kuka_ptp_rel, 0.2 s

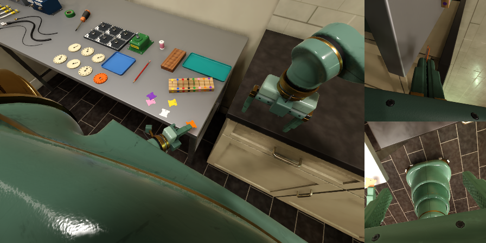R joints 101 19 -107 104 -112 89 -123, 404 -48 219, 0 0 -100, 0 -100 0, 110. L joints -31 15 -15 112 -3 -4 95, 338 162 36, 90 -31 -30, 26 -17 95, 0. Torso joints 437. Camera 90 34 606, 40 25 -88, 53 -85 0

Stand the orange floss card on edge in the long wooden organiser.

R: PTP_REL {A1 0.00, A2 0.09, A3 -0.01, A4 0.13, A5 -0.04, A6 -0.03, A7 0.06}
L: PTP_REL {A1 9.20, A2 6.96, A3 -3.71, A4 5.88, A5 8.95, A6 -25.27, A7 7.29}
